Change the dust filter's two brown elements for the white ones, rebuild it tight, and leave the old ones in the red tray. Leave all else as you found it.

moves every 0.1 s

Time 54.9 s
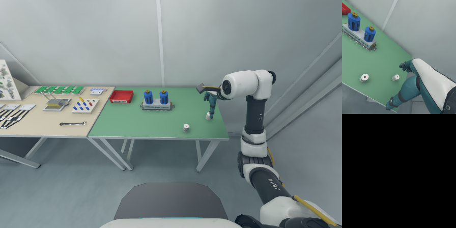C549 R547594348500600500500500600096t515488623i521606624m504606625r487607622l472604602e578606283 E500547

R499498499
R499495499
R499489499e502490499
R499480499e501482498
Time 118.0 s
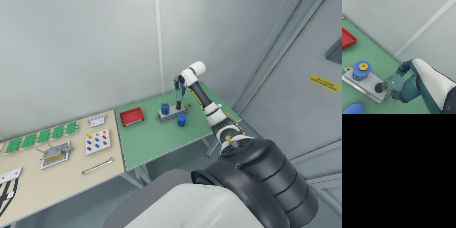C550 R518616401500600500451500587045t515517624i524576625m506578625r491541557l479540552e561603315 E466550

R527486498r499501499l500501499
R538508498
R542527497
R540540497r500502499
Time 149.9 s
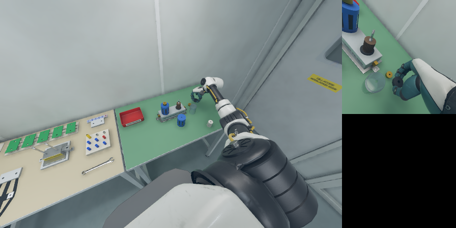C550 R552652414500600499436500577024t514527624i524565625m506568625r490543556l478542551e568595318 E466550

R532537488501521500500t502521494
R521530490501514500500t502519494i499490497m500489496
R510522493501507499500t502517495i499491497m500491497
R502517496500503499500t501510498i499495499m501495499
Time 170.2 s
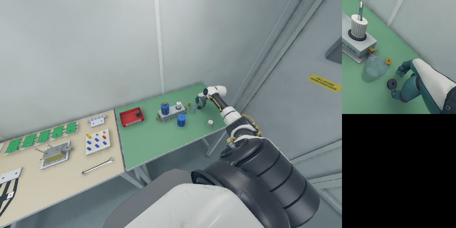C550 R560659411500600500451500587043t515518624i524576625m506576625r490540566l479539560e575598312 E466550

R499498498
hold
R500500499
R499508499
R498516498t500506500i500495500m500495500
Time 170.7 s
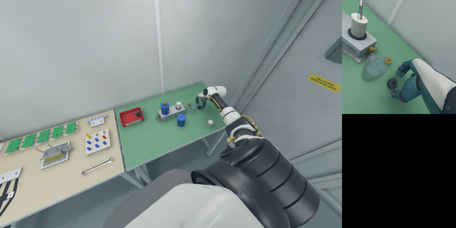C550 R560661411500600500451500587043t515518624i524576625m506576625r490540566l479539560e574598312 E466550

R498517499i500490500
R499512499i500494500m500495500
R500506499t500504500i500496500m500495500
Rt500504500i500498500m500495500
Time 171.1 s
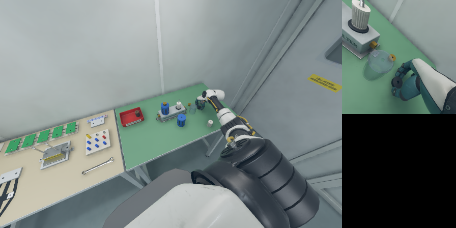C550 R560667411500600500451500587031t515523624i524568625m506570625r490540566l479539560e570600313 E466550

hold
R499499498t500509498i499497499m500496498r500500499
Rt502528490i498487496m499487494r500500497l500500498
R498493498500498500500t504542481i497480493m499480491
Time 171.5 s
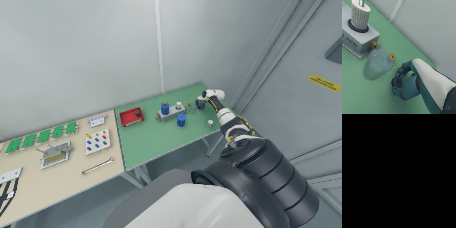C550 R560667411500600500451500587026t516526624i523566625m506568625r490540565l479539559e570600313 E466550

R498483499500496500500t504536484i498483494m499482492r500500497l501500497
R493472502500491499500t502528490i499485496m500484494r500500497l501501497
R484465506500483499500t501523492i499488496m500486495r500500497
R472460508500475500500t501520494i499490498m500489497r500500497l500500498
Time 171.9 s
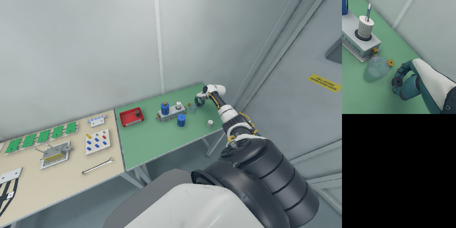C550 R556658413501600500439501579024t516527624i524565625m506568625r490540561l479540555e571597316 E466550

R464456508500470500500t500516495i498492498m500491497r500500497l500500498
R458454504500468500500t500511497i499495499m500493498l500500498
R455456499500467501500t500509498i499495499m500494498r500501497l500501498
R453459492500466500500t500511498m499493498l500501498
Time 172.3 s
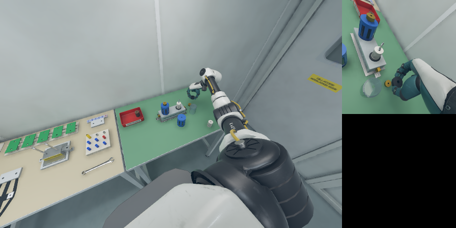C550 R541641415500600501411500545026t515526624i524566625m507568625r490540558l479540553e559589327 E466550

R451464483499466500500t501517496i499492498m499490497
R452472475499468500500t502520494i499491497m500490496r499501499l500501499
R458482470499471500500m500489496
R467492471500476500500t501518495i499492498r499502499
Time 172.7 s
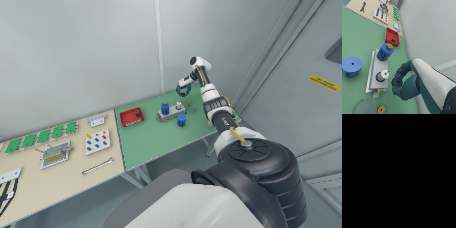C550 R521629407500600500400500500025t516526624i524565625m506567625r490542556l478541551e549587331 E466550

R480500477500484500500m500490497
R490503485499491500500t501517495
R496502492499496500500t500511498i499495499m500493498
hold
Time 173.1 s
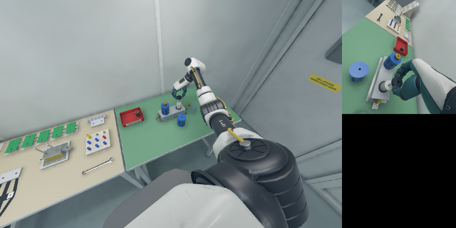C550 R516630401500600500401500483025t516526624i524565625m507568626r490543556l478541551e547589330 E466550

Rt500510498
R500498498t500509498i499496499m499494498
Rt500508498i499497499m499495498
Rt500507499m500496499r500500501
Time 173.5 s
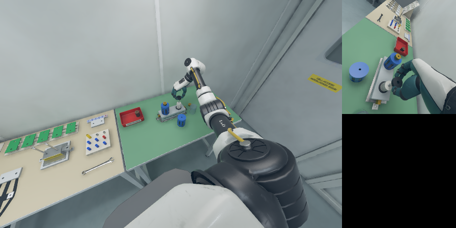C550 R516630401500600500401500483026t515525625i524565625m506567625r490543556l478541551e547589329 E466550

Ri499498500l501500501
Rt501509498i499497499m500495498
Rm500495498
Rt501507498i500497499
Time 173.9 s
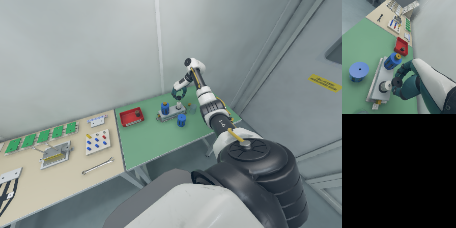C550 R516630401500600500401500483026t516525625i523566625m506567625r490543557l479541552e547589329 E466550

R500497498t500508498r500500501
Rt500512497i500495499m500494498r500499500
R500498498t500516496i499493498m500492497r500500499
R500499497l500500499
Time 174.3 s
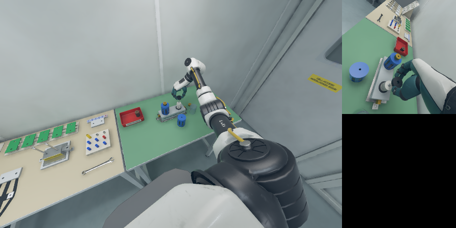C550 R516630401500600500401500483026t516525624i524565625m506567625r490542557l479541552e547589329 E466550

R501501496
R501503496i499494499
R500505497
R500508498
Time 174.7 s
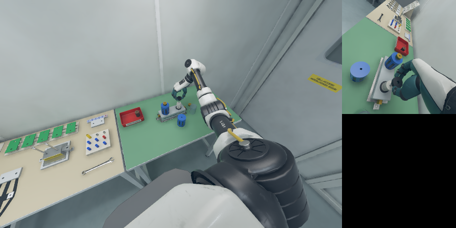C550 R516632400500600500401500483025t515526624i524565625m507567625r490543557l478541551e547590329 E466550

R500511498t501514497m499492498r500501499
R499514498t501513497i499495498m499493498
R499515498t501512497
R500513498t501511498i499496499m500494498
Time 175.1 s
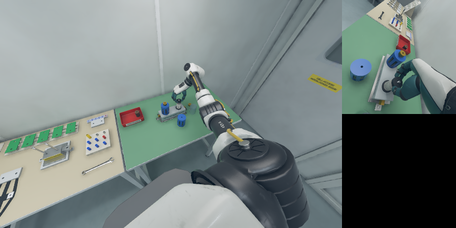C550 R516638400500600500401500483026t515526624i524565625m506567626r490543556l478541551e546591328 E466550

R500508498
R500503498
R500500498
hold
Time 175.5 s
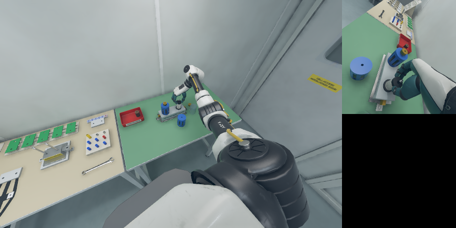C550 R516641400500600500401500483026t516525625i524565625m506567625r490543556l478541551e545591329 E466550

hold
R500500499500516500500
R500500499500532500500
R501500498500540500500t500510498i499496499m500495499
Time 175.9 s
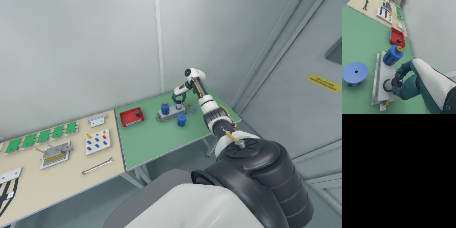C550 R516641400500600500401500512026t516526625i524565625m506567625r490543556l478541551e552596324 E466550

R500500498500544500500t500509498
R500500498500547500500t500508498
R500500498501548500500t500507498i499496499m500495498
R499500498501549500500r500499501
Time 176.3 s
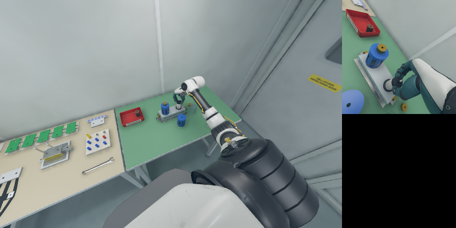C550 R516641400500600500429500570026t516526624i524566625m506568626r490543556l478541551e561606312 E466550

R499500498500550500500t500509498i499495499m500493498
R500500498500553500500t501513497i499493498m500491497
R500500498500555500500t502520495i499490497m500488496
R500500498500557499500r500501499
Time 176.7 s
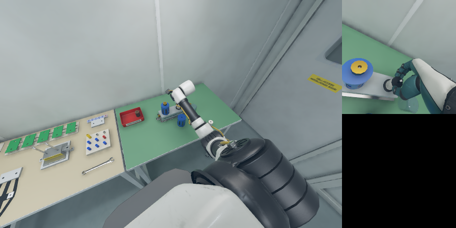C550 R516641401499600500497500600025t516527624i524566625m507568626r490542557l478541551e550615305 E466550

R500500498500559499500t501517495
R500500498500559499500t501515496i498491498m499490497
R500500498500558499500t500512497i498493498m499491497
R500500497499559499500t500511497m499492497
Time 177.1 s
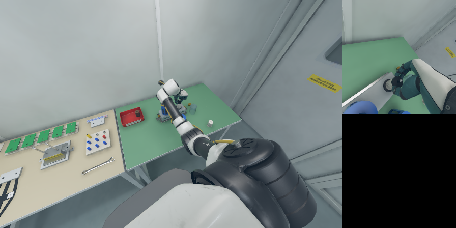C550 R516641401499600501571500570025t516527624i524566625m506568626r490543556l478541551e527613308 E466550

R500500497499557499500t500510498i499494499m500493498
R500499497499550499500m500492498
R500499496500544499500t499513497i499492498m500491497
R500500496500535500500t500508498i499496499m500495498
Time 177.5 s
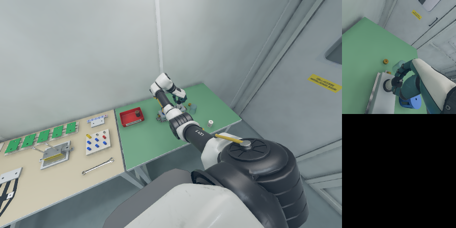C550 R516641401500600501600500509025t516526625i524566625m506567626r490543556l478541551e514599319 E466550

Rt500502500i500499500m500499500
R499499496499499500500t500498500i500502500m500502500
R499499496499478500500t500496500i500504500m500504500
R499500497500464500500t499494500i499507500m500506500r500499501l500499501
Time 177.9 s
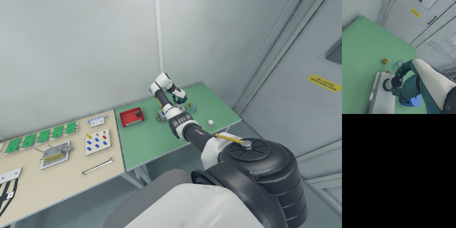C550 R516641400500600500598500519032t517523625i524570626m506571626r490543556l478541551e513598320 E466550

R500499497500454500500i499506500m500505500r500500503l500499504
R500498498500447500500t499498500m500502500r500499504l500499503
R500498498500444500500i500501500r500497505l501499506
R500498499501443500500r500497504
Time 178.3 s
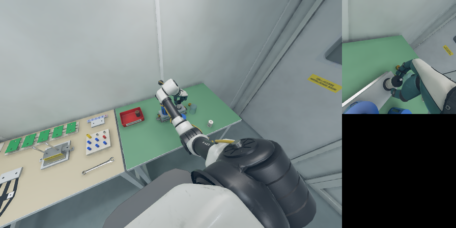C550 R516642400500600499558500581039t516520625i523574626m506574626r490540561l479540557e526613308 E466550

R500498499501442500500r500498504l501499504
R500498498500442501500t499500500r500500502l500500502
R500498498500443501500i500499500r500500502l500500501
R500497498500444501500
